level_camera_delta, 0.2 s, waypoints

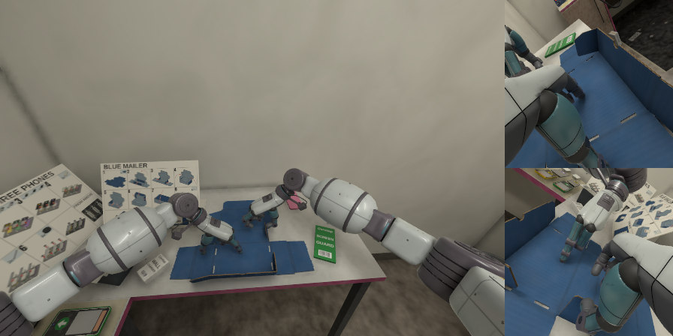R 30 610 545, -10 100 -2, -99 -10 -6, 29, tips 23 26 135, 24 95 139, 8 54 93. L -118 657 469, 0 100 0, -100 0 -3, 85, tips 21 14 150, 22 -129 153, 8 -55 93. Base. Head -1 31. Camera 675, 0 51 86, 100 0 0

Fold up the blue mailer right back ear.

R475507501499500510502t500498501i500500500m500500500 L496522497499502504485t498493501i504517504m500500500 B500500500
